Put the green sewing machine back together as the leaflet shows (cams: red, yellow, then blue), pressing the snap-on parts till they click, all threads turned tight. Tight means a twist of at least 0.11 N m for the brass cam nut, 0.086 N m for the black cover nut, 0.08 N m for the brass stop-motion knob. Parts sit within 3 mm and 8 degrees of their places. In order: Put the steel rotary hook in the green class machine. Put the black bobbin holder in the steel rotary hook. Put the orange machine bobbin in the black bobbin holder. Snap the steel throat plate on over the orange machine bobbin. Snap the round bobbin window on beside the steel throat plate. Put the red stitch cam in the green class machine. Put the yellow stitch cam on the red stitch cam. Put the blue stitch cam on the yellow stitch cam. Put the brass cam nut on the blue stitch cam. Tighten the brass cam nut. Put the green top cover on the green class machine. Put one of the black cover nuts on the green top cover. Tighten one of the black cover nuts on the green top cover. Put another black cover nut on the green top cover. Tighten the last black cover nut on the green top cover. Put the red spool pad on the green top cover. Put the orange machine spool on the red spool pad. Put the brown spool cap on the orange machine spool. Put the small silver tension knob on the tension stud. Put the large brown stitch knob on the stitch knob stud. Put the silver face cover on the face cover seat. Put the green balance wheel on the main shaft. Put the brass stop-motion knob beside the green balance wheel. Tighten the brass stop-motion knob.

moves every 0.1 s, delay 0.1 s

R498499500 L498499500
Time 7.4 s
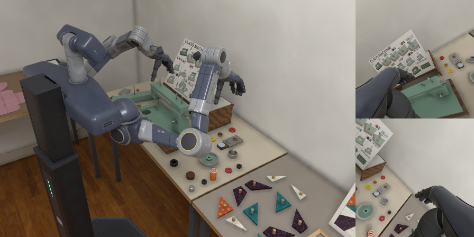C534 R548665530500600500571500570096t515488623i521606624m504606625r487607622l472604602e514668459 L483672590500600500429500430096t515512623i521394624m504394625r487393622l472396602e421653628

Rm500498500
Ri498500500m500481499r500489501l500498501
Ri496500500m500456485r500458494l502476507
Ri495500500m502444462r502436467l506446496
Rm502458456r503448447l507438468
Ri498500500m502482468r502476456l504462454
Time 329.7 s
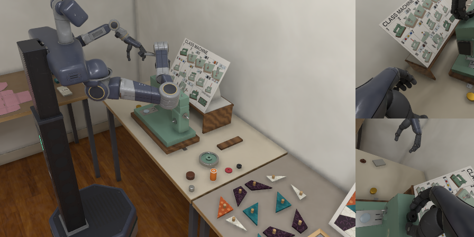C534 R476706653500600500498500600027t515526624i523568625m506569625r490541566l479539559e490679554 L436709721503599489400503495069t515495624i521411626m504411626r487411622l473411609e338689714

R499499499500480500500t500498500m500501500
R499500499500462500500t499495501r500500501l500500501
R500500499500453500500t500498501e499504523
R500500499500449500500
R500499500501463500500
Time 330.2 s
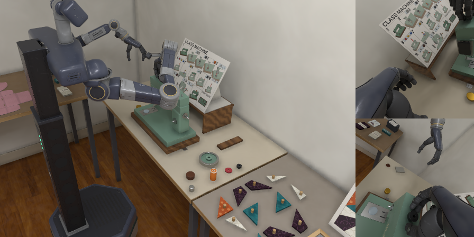C534 R476706653501600500443501582029t515524624i523569625m506569625r490540566l479539560e490682564 L436709720503599489400503495069t515495624i521411626m504411626r487411622l473411609e338689714

R499499500501484500500
R499499498
Rt500502500i500499500m500499500
Rt500510500i500491500m500491500
Rt500511500i500489500m500489500
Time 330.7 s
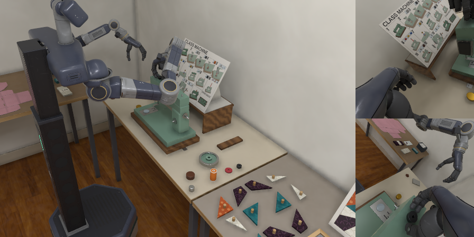C534 R476705653500600501425500566028t515526624i523569625m506568625r490540566l479539560e489681567 L436709720503599489400503495069t515495624i521411626m504411626r487411622l473411609e338689714

Rt500506498i500498499m500498499r500500499l500500499
Rt501515494i499497498m500496497r500500497l501500497
Rt503526489i498492496m499492495
R499499499500501500500t502521493i499492498m500492497r500500497
R498499499500516500500t502522492i499491497m500491496r500500497l501500497
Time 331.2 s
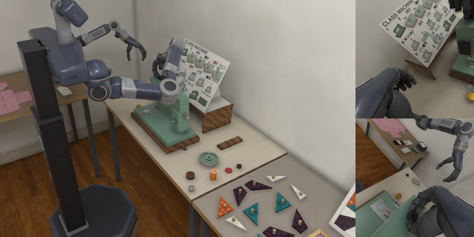C534 R476706653500600500426500567017t515532623i523564625m506564624r490540564l479539557e489681567 L436709720503599489400503495069t515495624i521411626m504411626r487411622l473411609e338689714

R498499500500538500500t503524490i498489496m500489495e503499471
R499499499500549500500t504527489i498489496r500500497
R499499499501549500500r500500497l500500498
R500499500501538500500t507526490m499487495l500500498
R501498501501519500500t508526490i498491497m499486494r500501497l500501498
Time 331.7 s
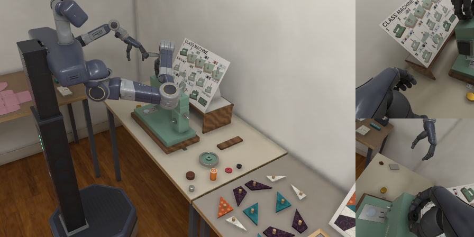C534 R476706653500600499481501598016t512532623i524562624m507565624r490540560l479539554e490680555 L436709720503599489400503495069t515495624i521411626m504411626r487411622l473411609e338689714

hold
R501499500t509526489l500501499
R501499500500501500500
Rt510527489r500501499l500501499
hold
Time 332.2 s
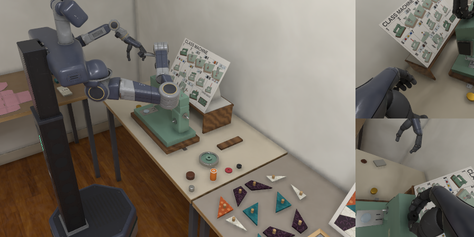C534 R476706653500600500498500600016t512532623i524562624m506564624r490541557l479540552e491678554 L436709720503599489400503495069t515495624i521411626m504411626r487411622l473411609e338689714

Rt506515495i499495498m499493497
R502499500500501500500t500501500i500499500m500499500r500499500l500499501
R502499501t500499500i500501500m500501500
Rt500498500i500502500m500503500
R501500499499490500500t500498499i500503500m500505500
R500500498499471500500i500503500m500502500
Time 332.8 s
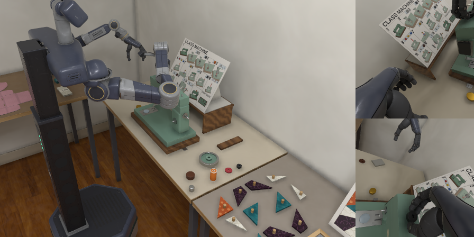C534 R476706653501600500499500600021t512528624i524563624m506565624r491540557l478540552e491678554 L436709720503599489400503495069t515495624i521411626m504411626r487411622l473411609e338689714

R500500499500458501500e499507516
R500499499500451501500t500498500r500500502l501500501
R499499499500453500500t501498501m500500501r500500504
R498499499501471500500t502498501i500501501m500501501r500499503l500500502
R499499499501490500500
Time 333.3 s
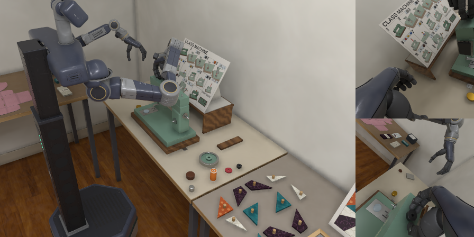C534 R477706653500600500432500573025t512526623i524567624m506567624r491540559l479540553e490681565 L436709720503599489400503495069t515495624i521411626m504411626r487411622l473411609e338689714

Rm500501500r500500502l500500502
Rt501504500i499496500m500496500r499501506l501499505
Rt501510500i499495500m500490500
Ri500495500
Rt501499500i500499500m500495500r500500501
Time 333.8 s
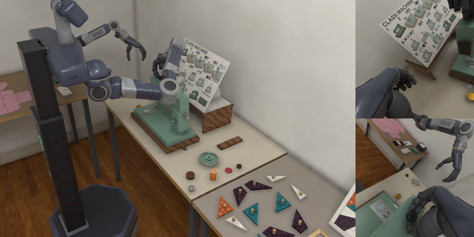C534 R477705653500600501425499567019t514529624i524565626m506563626r490540566l479539559e489681567 L436709720503599489400503495069t515495624i521411626m504411626r487411622l473411609e338689714

Rt501506498i499496499m500498498
R499500498t502519494i498491497m500493496r500500497l500500498
Rt503530488i498486495m499488493
Rt504530488i498485495r500500497l501500497
R499499498500505500500t505530488i498484495m499487494r500500497
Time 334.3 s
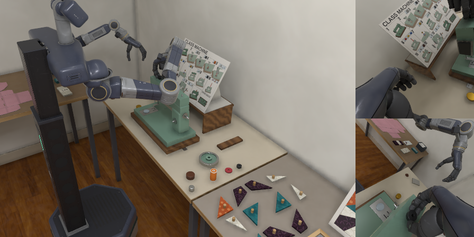C534 R477706653500600500425500567015t513532624i524563625m506561624r490540563l479539557e489681567 L436709721503599489400503495069t515495624i521411626m504411626r487411622l473411609e338689714

R499499498499525500500t505529488i498484494l501501497e502499481
R499499499500544500500r500500497
R499499498501549499500t508529488r500500497l500500498
R499499499501547500500t509527489i496486495l500500498e502487479
R500499500501531501500t512526489r500501497l500500498
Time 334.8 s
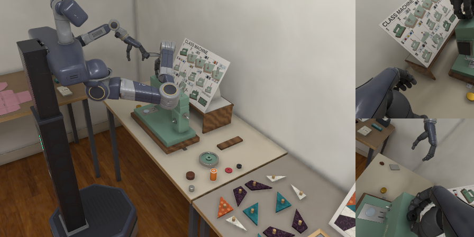C534 R476706653501600500487500599013t508533623i525561625m505561624r490540559l479540554e491678555 L436709720503599489400503495069t515495624i521411626m504411626r487411622l473411609e338689714

R500499500500512501500t514527489i496485495m500487494l500501498
Rm500489495
R497498499500500500500t514527489i496483494m500492497r500501499l500501499
hold
R497499499500500500500t513523491i496485494m500494497
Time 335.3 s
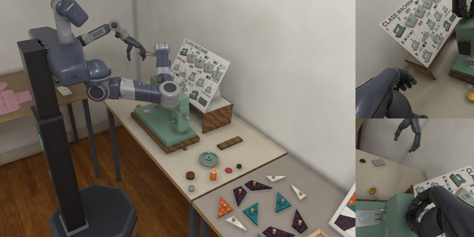C534 R477706653500600500498500600011t509534623i525563625m505557624r490541557l478541551e491677553 L436709720503599489400503495069t515495624i521411626m504411626r487411622l473411609e338689714

Rt506510497i499493498m500497498
R497499499499501500500t500499500i501500500m500500499r500499500 L499499499
Rt500498500i500502500m500502500
R496499498500498500500t501497500i500503500m500503500
R496499498500482500500t501497500i500504500m500504500
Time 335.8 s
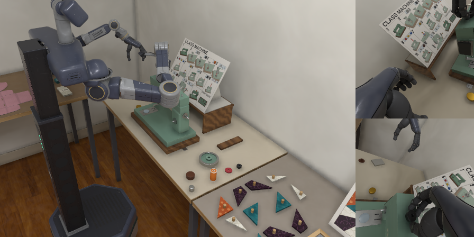C534 R477706653501600500499500600015t507531623i525564626m505559624r490541557l478541551e491677554 L436709721503599489400503495069t515495624i521411626m504411626r487411622l473411609e338689714

R497499499499464500500t504494501i500506500m501507501r500500502l500499503
R499500499499453501500t505495501i499503500m501508501r500501505
R500500499500448501500t505496501m502508501r500500505l501498504e498502533
R499499499501458500500m501503501l501499505
R499499499501480500500t502499500i499500500r500500502
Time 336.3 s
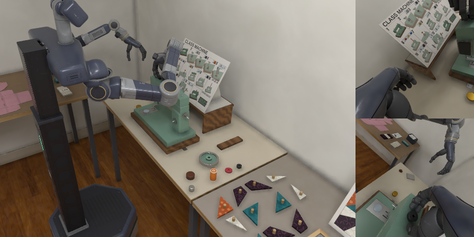C534 R476706653500600500432500573029t513525624i525569625m506570625r490541562l479539555e490680563 L436709721503599489400503495069t515495624i521411626m504411626r487411622l473411609e338689714

Ri499500500m500498500r500500502
Rl500500502
Rt501508501i500491500m500492500r500499503
Rt501511501i500489500m500489500
Rt500506500i500497500m500495500
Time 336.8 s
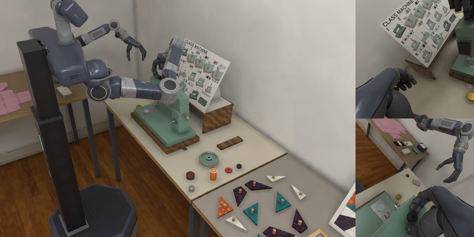C534 R476706653500600500425500566022t515528625i524565626m506565626r491540565l479539559e490680567 L436709720503599489400503495069t515495624i521411626m504411626r487411622l473411609e338689714

Rt501508497i499498498m500497498r499501500l500500499
Rt502520492i498492496m499492495r500500497l500500498
Rt503530487i498486495m499487493l501500497
Rt503528488r500500497
Rt502528488i498485495m499485493r500500497l501501497
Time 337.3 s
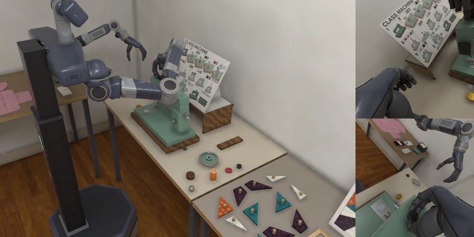C534 R476706653500600500425500566016t516531624i524562625m506563625r490540563l479539557e490680567 L436709720503599489400503495069t515495624i521411626m504411626r487411622l473411609e338689714

Rt502527489i497486495r500500497
Rm500485494r500500497l500500498
Rr500500497l500500498
R499499500500512500500
R500499499499534500500t501528488r500501498l500501498
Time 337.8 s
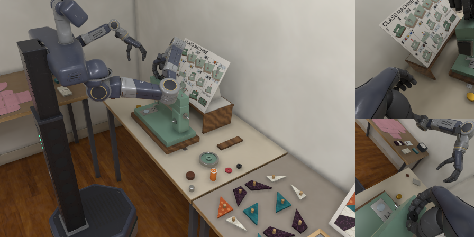C534 R476706653500600500430500571016t516531624i524562625m507563625r491540559l479540553e490681565 L436709721503599489400503495069t515495624i521411626m504411626r487411622l473411609e338689714

R499499499500537500500e502499474
R499499499501520500500
Rt508528489i498488496r499501499l500501499
hold
Rt511528489m498484493l500501499
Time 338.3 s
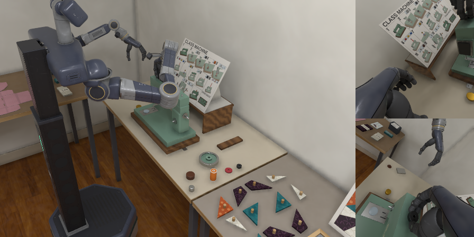C534 R476706653500600500458500591015t510531623i524560625m507563625r490541557l478541552e490680558 L436709720503599489400503495069t515495624i521411626m504411626r487411622l473411609e338689714

R501499500500511499500r500501499
R501499500500530499500
R500498499500537500500e502484486
R499498499501523500500t512528488i496487495m500487493r500501499
hold
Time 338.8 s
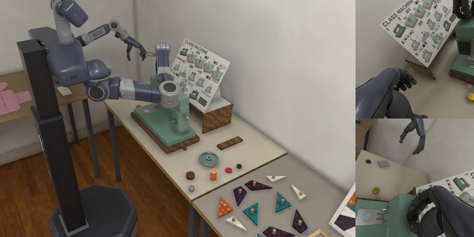C534 R476706653500600500495500600014t509532623i525561625m505561625r490542556l478542551e491677554 L436709720503599489400503495069t515495624i521411626m504411626r487411622l473411609e338689714

R498498499500501500500
Rt515528488i497485494m501489495
Rt510519494i498490497m500493497
Rt502505499i500497499m500498499
Rt499499500i500501500m499501500
R498499498t500498500i500502500m500502500
Rt501497500i500504500m500503500
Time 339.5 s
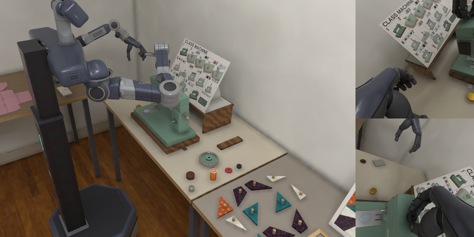C534 R476706653500600500498500600016t508531623i524562625m505561625r490543556l478542551e491676553 L436709721503599489400503495069t515495624i521411626m504411626r487411622l473411609e338689714

Rt502495500i500505500m500505500r500499501l500500501
Rt505491500i500507500m500510500r500499504l500499504
Rt505494501m501508500l500499503
Rr500499507l501498505
Rt502499501m501501501l500499503
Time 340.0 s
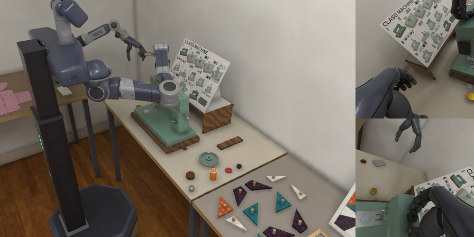C534 R476706653500600500498500600033t512522624i524570625m505571625r490542559l478541554e491676553 L436709721503599489400503495069t515495624i521411626m504411626r487411622l473411609e338689714

Ri500501500r500500503l500500503
Rt501500500r500500502l500500502
Rr500500502
hold
Rr500499501l501500501
R500498499
R499495499
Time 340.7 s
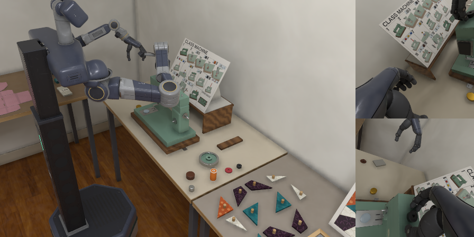C534 R476706653500600500498500600035t514522624i524572625m506572626r490540566l479540559e491676553 L436709721503599489400503495069t515495624i521411626m504411626r487411622l473411609e338689714

R500490499500501500500t501497500i500503500m500503500l500499501
R504483498500503500500
R511479497500506500500
R521481494500510499500
R531486491500513499500
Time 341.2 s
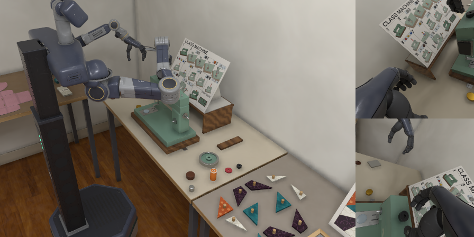C534 R480698653500600500505500600041t515519624i524575625m506575626r490540566l479539560e491672554 L436709721503599489400503495069t515495624i521411626m504411626r487411622l473411609e338689714

R539494486500515499500e500493488
R543503482500517498500e499497483
R543510479500518498500e499500482
R542514476500518499500e497506482
R540516475500517499500e497506482
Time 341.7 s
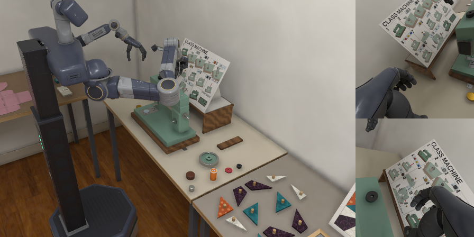C534 R502698644503600499535500594041t515519624i524575625m506575626r490540566l479539560e490669546 L436709720503599489400503495069t515495624i521411626m504411626r487411622l473411609e338689714

R538518473500517499500
R537519471500518498500
R535520470501518498500
R534521469501517499500e494508482
R533521469501517499500
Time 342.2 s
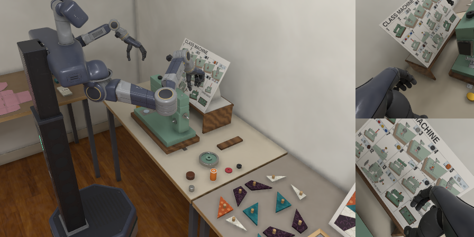C534 R525711627504600499567498575041t515519624i524575625m506575626r490540566l479539560e487675533 L436709720503599489400503495069t515495624i521411626m504411626r487411622l473411609e338689714

R531521468501518499500
R530523467500518499500
R529523466500518499500e494511489
R528523465501518500500e494508489
R527523465501517500500
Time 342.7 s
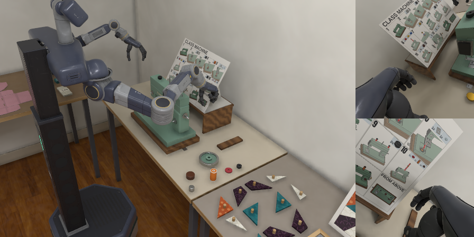C534 R543723609504600499588497547041t515519624i524575625m506575626r490540566l479539560e484681525 L436709720503599489400503495069t515495624i521411626m504411626r487411622l473411609e338689714

R526523465501517499500
R524523464501518500500
R523523463500518500500e496509496
R523524462500518500500e496507496
R522524463501517500500e497509499
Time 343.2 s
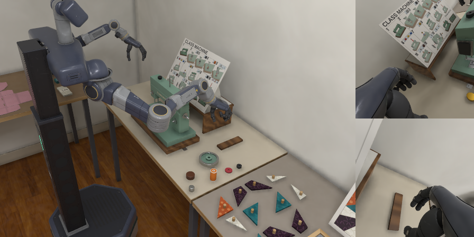C534 R555735591503600498598497519041t515519624i524575625m506575626r490540566l479539560e481686522 L436709720503599489400503495069t515495624i521411626m504411626r487411622l473411609e338689714

R521523462501517500500e497510500
R520523461501518500500e498510502
R519524461500518500500e499509504
R518523461500518500500e500508506
R517523461501517501500e501508508
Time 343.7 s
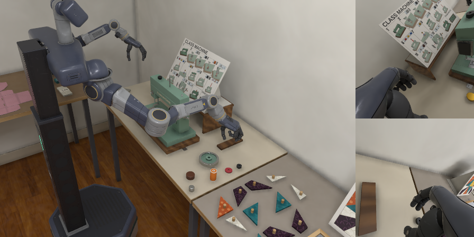C534 R567749570502600499599498485041t515519624i524575625m506575626r490540566l479539560e479691522 L436709720503599489400503495069t515495624i521411626m504411626r487411622l473411609e338689714

R516522462501517501500e503506510
R514519466500515500500
R512515472500512500500
R508510481500509500500
R504505488500506500500
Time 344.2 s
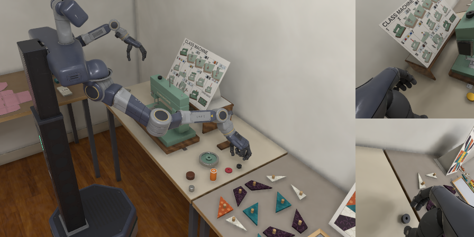C534 R575760551500600500591500458041t515519624i524575625m506575626r490540566l479539560e480695527 L436709720503599489400503495069t515495624i521411626m504411626r487411622l473411609e338689714

R501501495
R499500498
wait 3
R499499500
R499498501
hold
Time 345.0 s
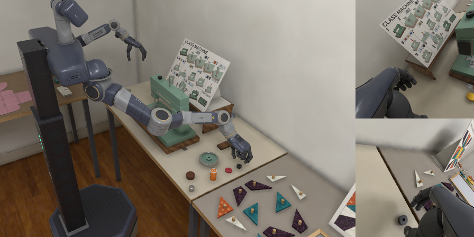C534 R576761549500600500589500455041t515519624i524575625m506575626r490540566l479539560e481695529 L436709720503599489400503495069t515495624i521411626m504411626r487411622l473411609e338689714

hold
R499499500
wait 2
R499503500
R499507500
R499513500
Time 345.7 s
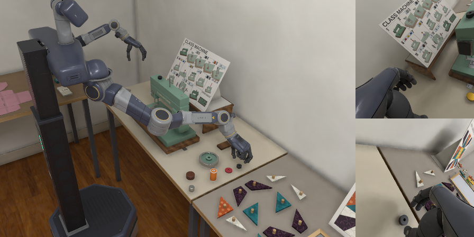C534 R576762550500600500589500455041t515519624i524575625m506575626r490540566l479539560e481695529 L436709720503599489400503495069t515495624i521411626m504411626r487411622l473411609e338689714

R499518499
R499519500
R499517499
R499511500
R499505500
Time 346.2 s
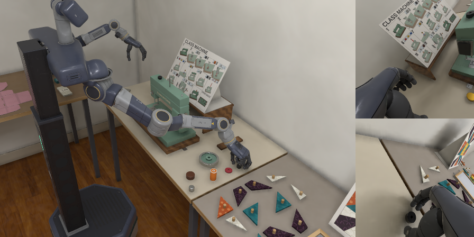C534 R576772550500600500589500455041t515519624i524575625m506575626r490540566l479539560e481699533 L436709720503599489400503495069t515495624i521411626m504411626r487411622l473411609e338689714

R498502499
hold
hold
R499499500t500503500i500498500m500497500
Rt500506500i500495500m500494500
Ri500495500
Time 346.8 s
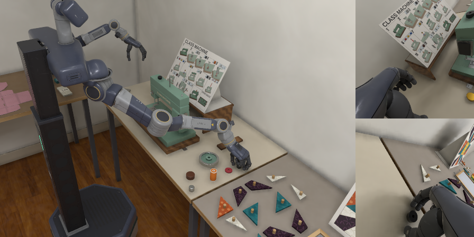C534 R576773550500600500589500455039t515520624i524574625m506574626r490540566l479539560e481700533 L436709720503599489400503495069t515495624i521411626m504411626r487411622l473411609e338689714

Rt500505500i500495500m500495500
Rt500503499i500498499m500498499
Rt499500500i500499500m500498500
Rt500504499i500498500m500497499l500500499
Rt500499500i500501500m500499500l500501500
Rt500507500i500493500m500495500
Rt500509500i500490500
Rt500509500m500495500
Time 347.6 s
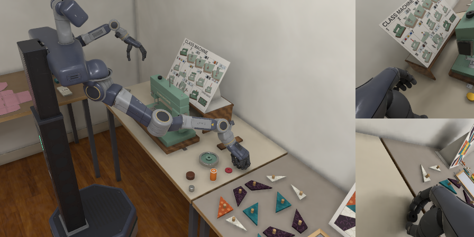C534 R576773550500600500589500455022t515528624i524565625m506565625r490540566l478539560e481700534 L436709720503599489400503495069t515495624i521411626m504411626r487411622l473411609e338689714

Rt500501500i500499500m500498500
R498500500t501508497i499497498m500495497r500501499l500500499
Rt502516494i498494497m500491496r500500497l501500497
Rt502520493i498491497m499490496
Rr500500497
